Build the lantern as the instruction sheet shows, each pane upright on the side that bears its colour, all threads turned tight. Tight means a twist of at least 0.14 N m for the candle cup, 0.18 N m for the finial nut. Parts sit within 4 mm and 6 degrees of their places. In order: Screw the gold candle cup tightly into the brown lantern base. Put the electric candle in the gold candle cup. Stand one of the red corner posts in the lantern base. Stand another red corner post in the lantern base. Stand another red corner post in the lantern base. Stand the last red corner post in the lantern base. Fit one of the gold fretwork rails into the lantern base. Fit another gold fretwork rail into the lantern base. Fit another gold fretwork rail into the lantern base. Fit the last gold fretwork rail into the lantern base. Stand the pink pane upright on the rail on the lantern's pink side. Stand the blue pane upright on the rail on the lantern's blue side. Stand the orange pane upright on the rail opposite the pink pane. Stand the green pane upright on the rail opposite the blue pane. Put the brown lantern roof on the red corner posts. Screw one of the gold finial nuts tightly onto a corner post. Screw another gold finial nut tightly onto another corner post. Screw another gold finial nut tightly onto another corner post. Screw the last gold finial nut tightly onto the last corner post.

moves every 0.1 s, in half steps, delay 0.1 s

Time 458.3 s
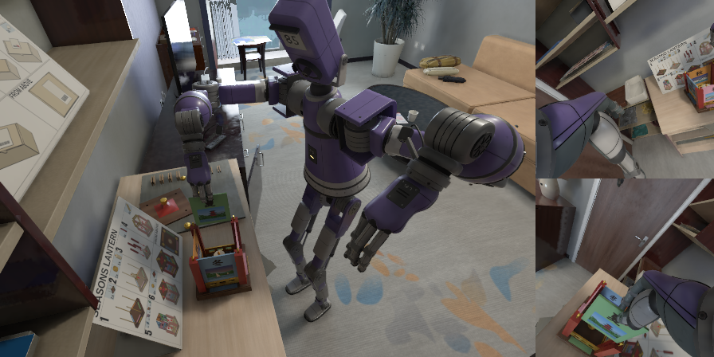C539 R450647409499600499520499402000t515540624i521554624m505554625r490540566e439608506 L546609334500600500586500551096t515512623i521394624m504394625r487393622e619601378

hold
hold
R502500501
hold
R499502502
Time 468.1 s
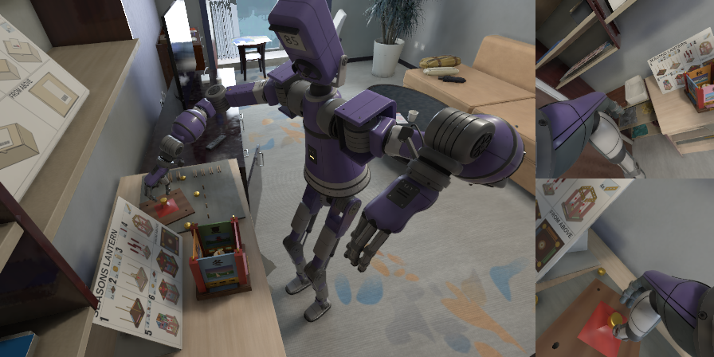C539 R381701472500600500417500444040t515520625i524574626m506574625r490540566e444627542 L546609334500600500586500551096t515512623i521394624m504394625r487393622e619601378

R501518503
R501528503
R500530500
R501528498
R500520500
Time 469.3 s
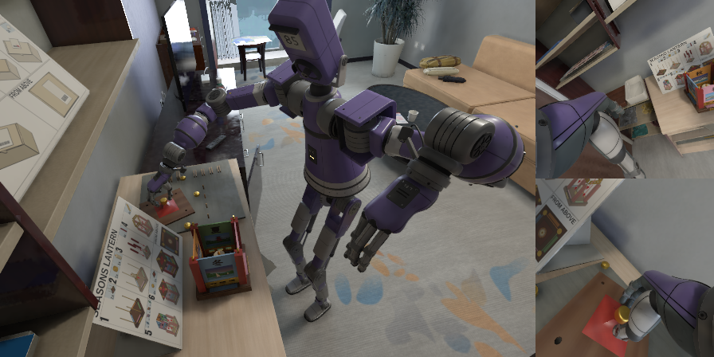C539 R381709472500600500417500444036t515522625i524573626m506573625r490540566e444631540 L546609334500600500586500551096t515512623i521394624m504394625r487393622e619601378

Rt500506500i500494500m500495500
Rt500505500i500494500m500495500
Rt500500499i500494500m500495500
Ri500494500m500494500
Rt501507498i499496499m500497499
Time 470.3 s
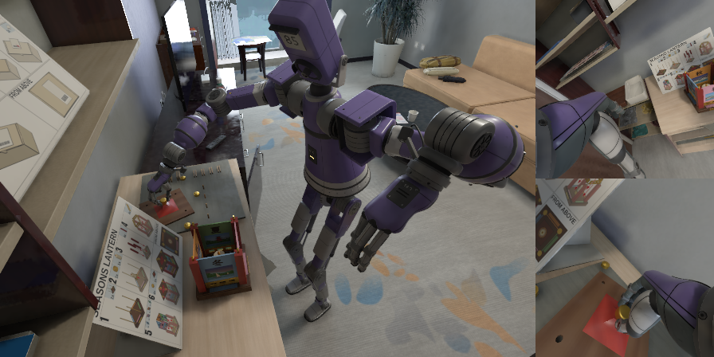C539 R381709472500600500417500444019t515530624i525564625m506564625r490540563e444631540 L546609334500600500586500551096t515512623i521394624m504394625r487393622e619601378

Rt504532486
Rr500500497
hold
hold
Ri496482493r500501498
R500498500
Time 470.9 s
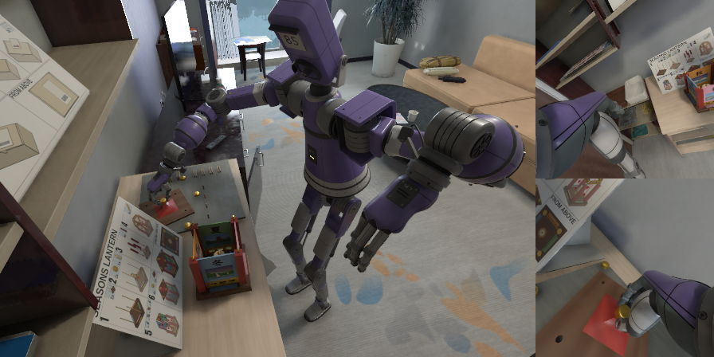C539 R381709472500600500417500444019t515530624i525564626m506564625r490541559e444631540 L546609334500600500586500551096t515512623i521394624m504394625r487393622e619601378

R500486500
R500474500r500501498
R498466499
R500470500
R500480500
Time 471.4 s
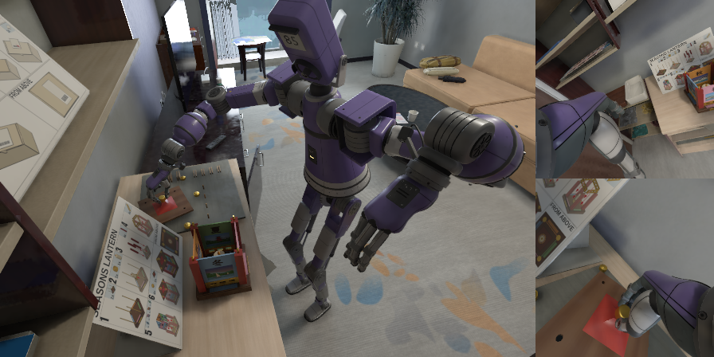C539 R381703472500600500417500444019t515530624i524564626m506564625r490542556e444629541 L546609334500600500586500551096t515512623i521394624m504394625r487393622e619601378

hold
hold
hold
R500482500
R500460500
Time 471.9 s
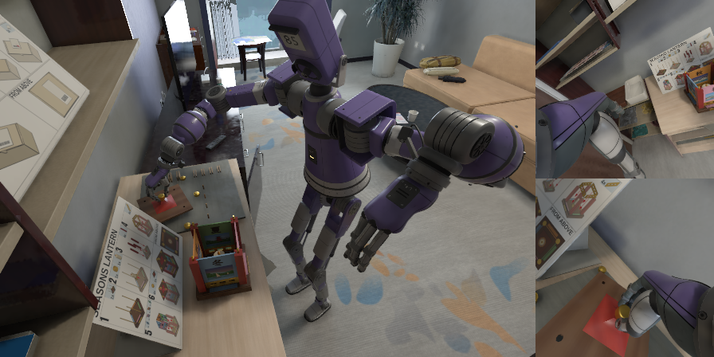C539 R381701472500600500417500444019t515530624i524564626m506564625r490542556e444628542 L545609334500600500586500551096t515512623i521394624m504394625r487393622e619601378

R500432500
R503410499e500460518
R504392496500498500500e500452518
R510390489500494500500e500456513
R523394476501488498500e499462506
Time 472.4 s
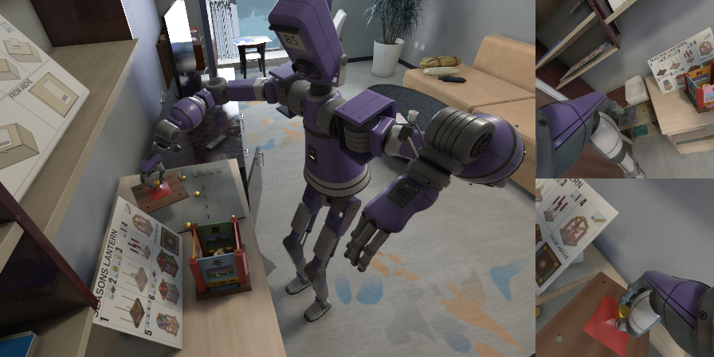C539 R382678471500600500418500442019t515530624i524564626m506564625r490542556e444619546 L546609334500600500586500551096t515512623i521394624m504394625r487393622e619601378

R535400462501484498500e496464498
R547420446498478499500e495472488
R559434431498470499500e492478480
R567450424500466500500e489482472
R573468421501466498500e488488465
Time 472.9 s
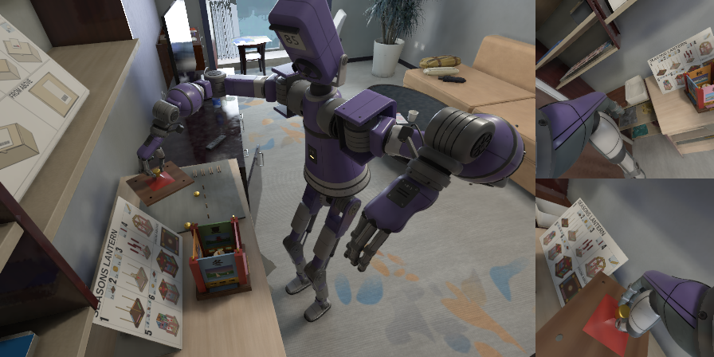C539 R395659456500600500433500425019t515530624i524564626m506564625r490542556e442612543 L546609334500600500586500551096t515512623i521394624m504394625r487393622e619601378

R573472421498466499500e488492461
R575472417498464499500e489492454
R575478417500464500500t503531487r500501500e488494447
R573476418500464500500e488492443
R574478419498464499500e490492439
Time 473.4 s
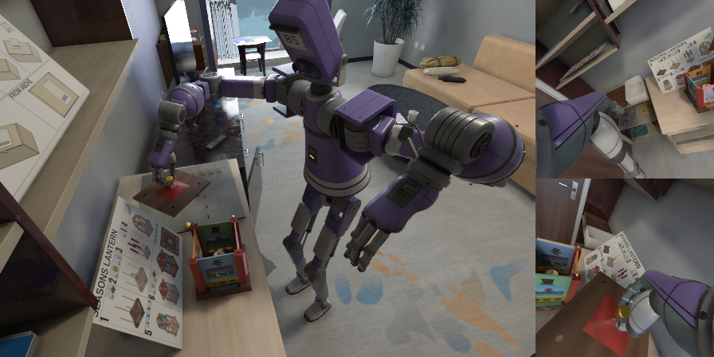C539 R414652435500600500460500408019t515530624i524564626m506564625r490543556e439610530 L546609334500600500586500551096t515512623i521394624m504394625r487393622e619601378

R575476417498464499500e493492434
R574474419498466499500e495490430
R574478419501466498500e498492423
R574480419500464500500e504494421
R573478418498464499500e509494420
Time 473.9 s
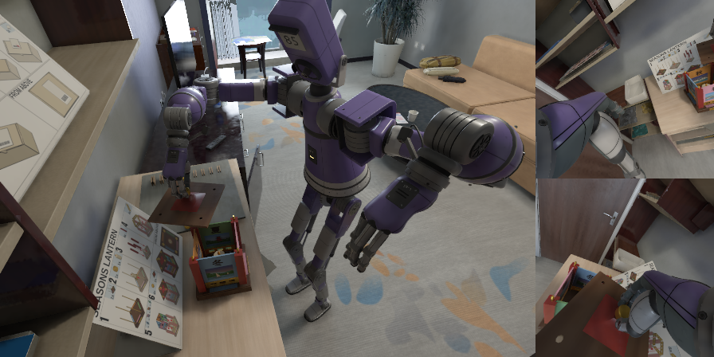C539 R434647413501600500492500400019t515530624i524564625m506564625r490543556e439607511 L546609334500600500586500551096t515512623i521394624m504394625r487393622e619601378

R574492419498464499500e514500415
R573510421500466500500
R557534435500472500500
R541558454500480500500
R523556476498490499500
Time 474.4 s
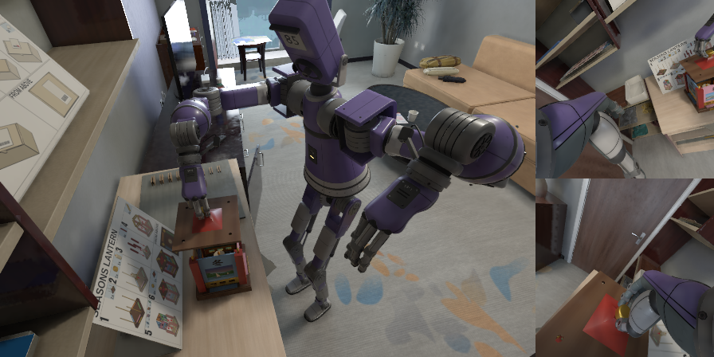C539 R451652395501600501519500402019t515530624i524564625m506564625r490543556e443612492 L546609333500600500586500551096t515512623i521394624m504394625r487393622e619601378

R509540491498496499500
R501520498
hold
hold
hold
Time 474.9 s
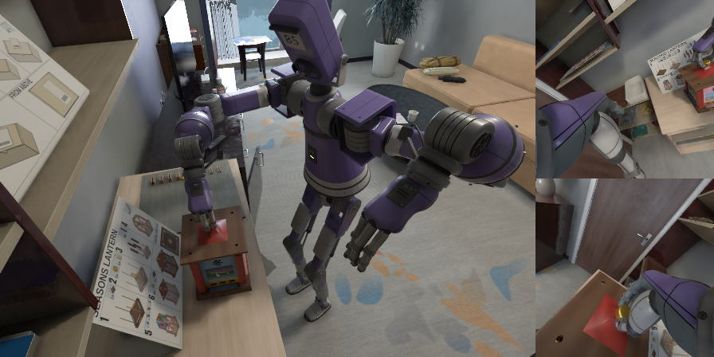C539 R452658394502600500521500402019t514530624i524564625m506564625r490543556e443615491 L546609334500600500586500551096t515512623i521394624m504394625r487393622e619601378

hold
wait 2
R503500504
R504502504500502500500
hold
R502500501
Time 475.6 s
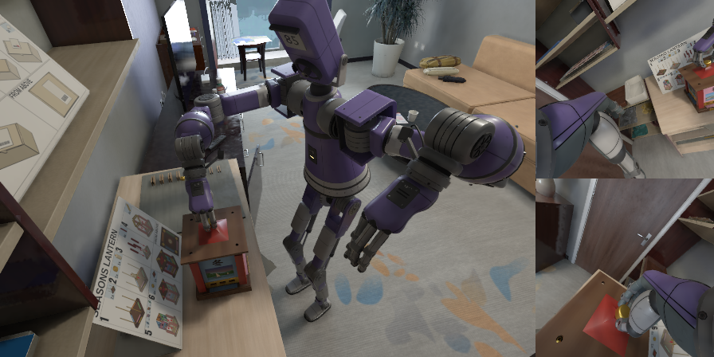C539 R452659394502600500520500402019t514530624i524564625m506564625r490543556e443615491 L546609334500600500586500551096t515512623i521394624m504394625r487393622e619601378

hold
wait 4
R500502500
R500506500
R500508500
R500506500
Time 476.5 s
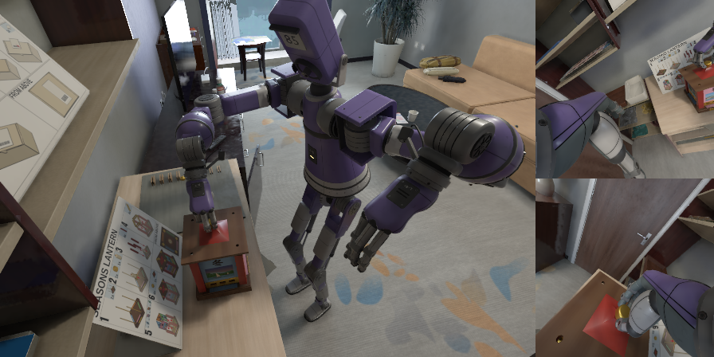C539 R452660394502600500520500402019t514530624i524564625m506564625r490543556e443616491 L546609334500600500586500551096t515512623i521394624m504394625r487393622e619601378

R500504500
Ri497481492m500486494
hold
hold
hold
hold
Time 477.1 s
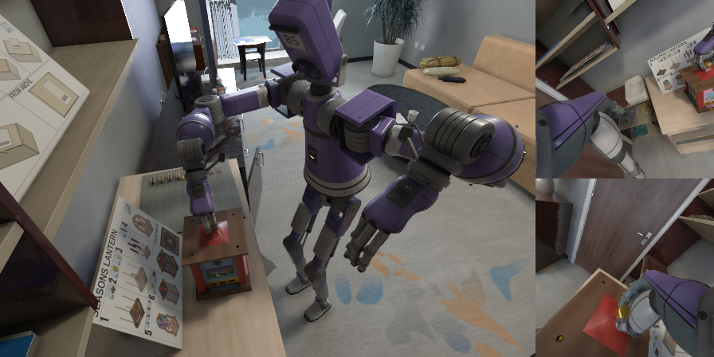C539 R452661394502600500520500402019t515530624i524564625m506564625r490543556e443617491 L546609334500600500586500551096t515512623i521394624m504394625r487393622e619601378

hold
R501506498
R501514498499500502500
R502520501e499502502
R502516501
R500508500
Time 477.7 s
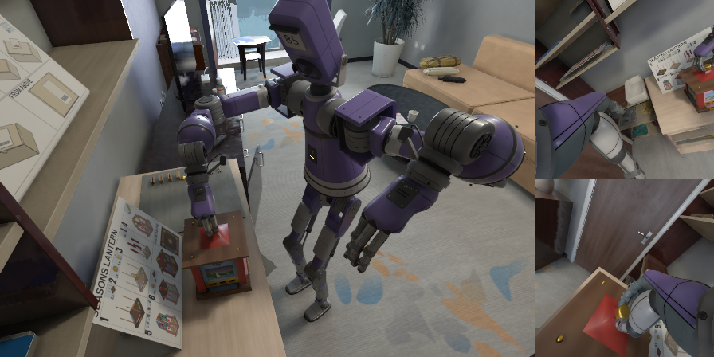C539 R452664394501600500520499402019t514530624i524564625m506564625r490543556e443617492 L546609334500600500586500551096t515512623i521394624m504394625r487393622e619601378

R500502500
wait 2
R500502500t501516495i498490497m500493497
R500500500t500499500i500499500m500499500
Ri500501500m500501500
Rt500499500i500502500m500502500
Rt500499500i500502500m500502500
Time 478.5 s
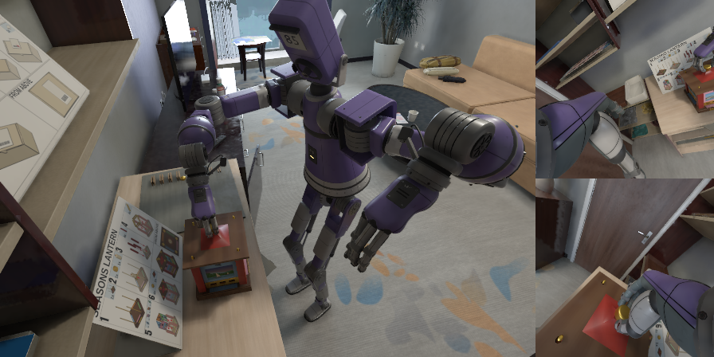C539 R452665394501600500520499402024t514528624i524567626m506567625r490543556e443618491 L546609334500600500586500551096t515512623i521394624m504394625r487393622e619601378

Rt500498500i500503500m500503500
Rt500491500i500508500m500508500r500499504
Rr500499505
Rt501494500i500504500m500504500r500499505
Rm500501500r500499505
Rr500499505
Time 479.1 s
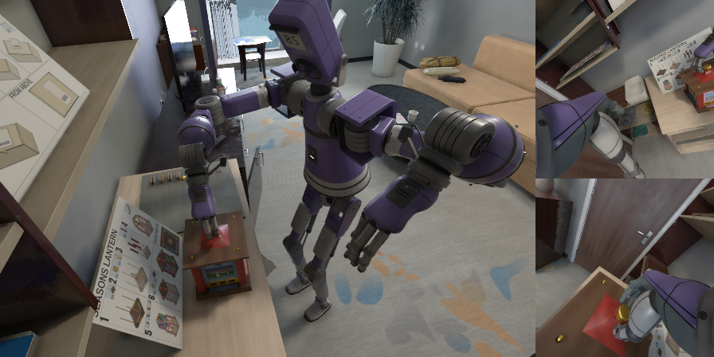C539 R452665394501600500520499402039t515519624i524574626m506574625r490542562e443618491 L546609334500600500586500551096t515512623i521394624m504394625r487393622e619601378

Rr500499504
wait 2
Rt500501500
hold
R500490500r500500501
R500476500
R502466501
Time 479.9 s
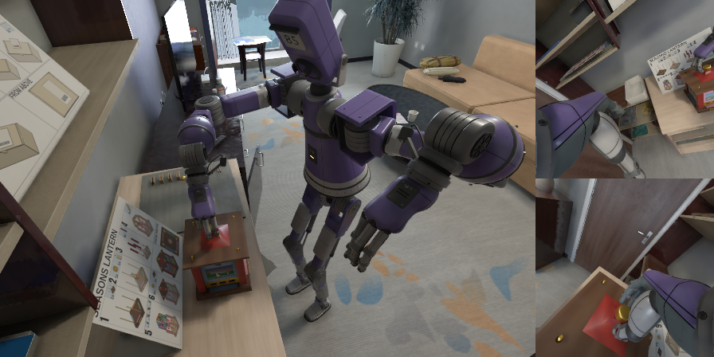C539 R452663394501600499520499402039t515520624i524573626m506574625r490541566e443617491 L546609334500600500586500551096t515512623i521394624m504394625r487393622e619601378

R502464501
R500472500
R498486499
hold
R500500500
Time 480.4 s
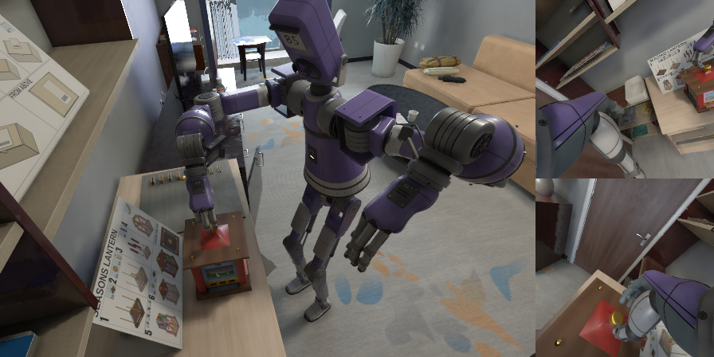C539 R452657394501600500520499402039t515520624i524573626m506574625r490541566e443614491 L546609334500600500586500551096t515512623i521394624m504394625r487393622e619601378

hold
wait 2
R500492500
R500482500
R500478500501500503500
R500482500
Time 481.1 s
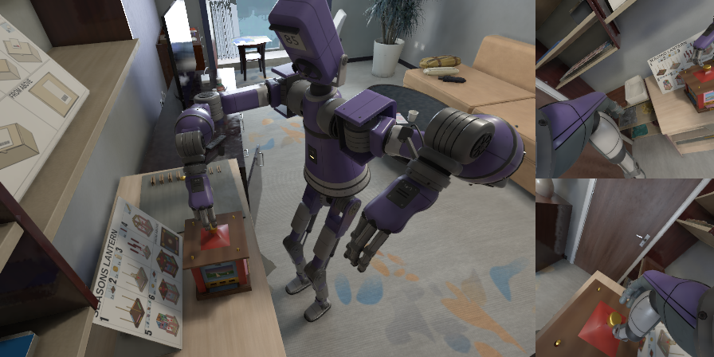C539 R452654394500600500520500402039t515520624i524573626m506574625r490541566e443613491 L546609334500600500586500551096t515512623i521394624m504394625r487393622e619601378

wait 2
R500500500
hold
B500500501
B497502510
B492505525
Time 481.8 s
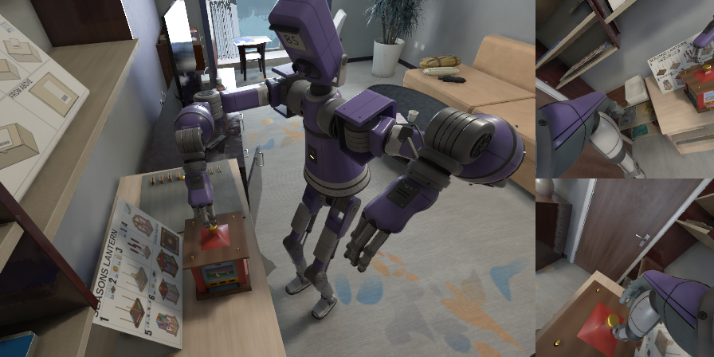C539 R453653394500600500520500402039t515520624i524573626m506574625r490541566e443612490 L546609334500600500586500551096t515512623i521394624m504394625r487393622e620601379

B486508543
B482510557
B480512564
B479512565
B480511561
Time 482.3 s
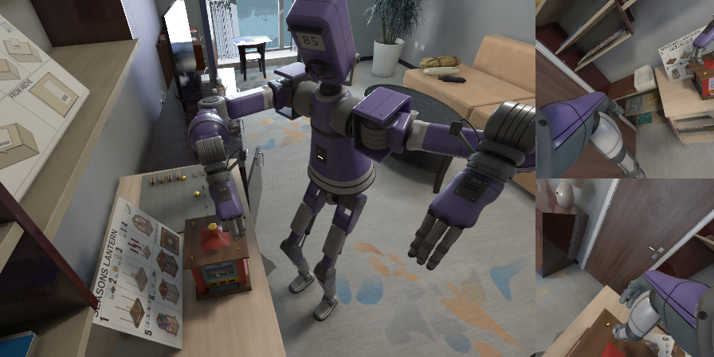C539 R480653379500600500538500408039t515520624i524573626m506574625r490541566e454612470 L582609336500600500575500566096t515512623i521394624m504394625r487393622e650601397

B485508549
B490506534
B495503516
hold
hold
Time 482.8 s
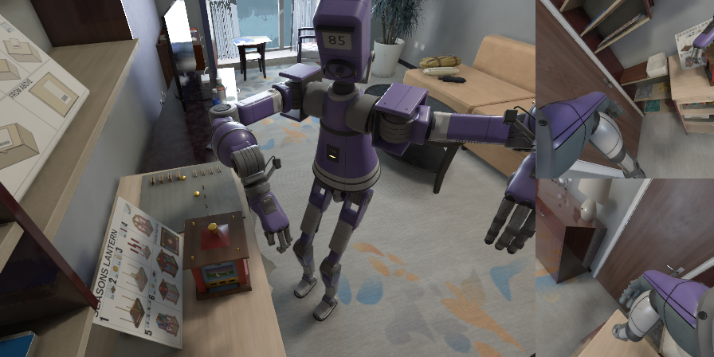C539 R501653371500600500550500413039t515520624i524573626m506574625r490541566e461612460 L608609343500600500566501575096t515512623i521394624m504394625r487393622e663601408

hold
hold
hold
hold
hold
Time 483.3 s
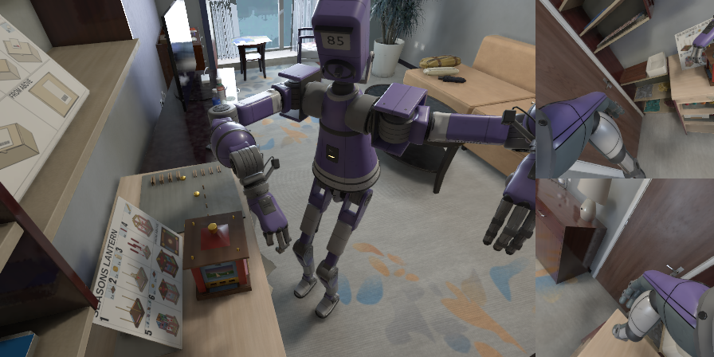C539 R500653371500600500550500413039t515520624i524573626m506574625r490541566e461612460 L607609343500600500566500575096t515512623i521394624m504394625r487393622e663601408

R488502514500502500500
R478506531500506500500
R460510554500510500500
R446512571502512501500
R437514585502514501500
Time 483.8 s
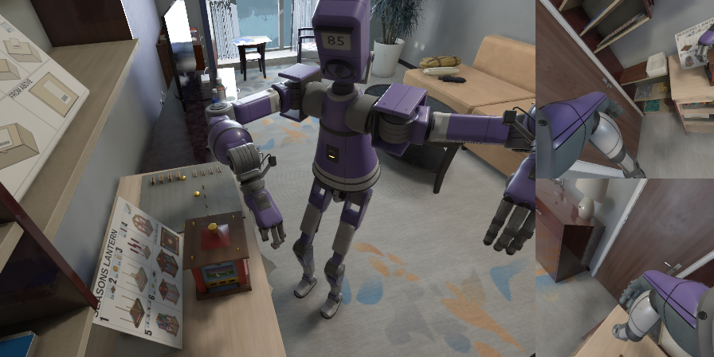C539 R494654379500600500545500411039t515520624i524573626m506574625r490541566e454613471 L607609343500600500566500575096t515512623i521394624m504394625r487393622e663601408

R435516590502514501500e457502599
R434516592503514499500e463500605
R433516589503514499500e473502603
R432518591503516499500e478506606
R432516591502516501500e487506606
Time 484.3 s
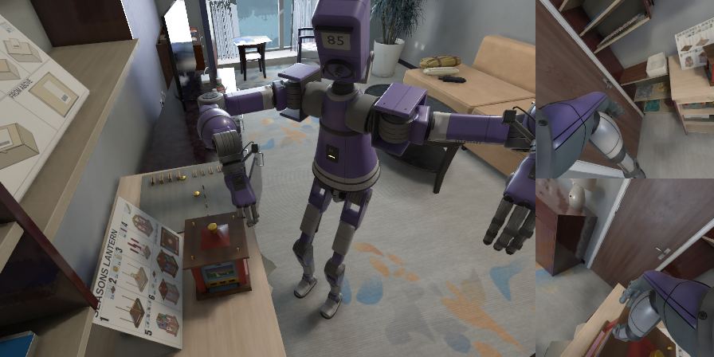C539 R477658403500600501533501406039t515520624i524573626m506574625r490541566e445614498 L607609343500600500566500575096t515512623i521394624m504394625r487393622e663601408

R431518593502516501500e494506606
R432512591502514501500e503500605
R434518592503514499500e510502601
R434514588500514500500e516498598
R435520590503516499500e520498593
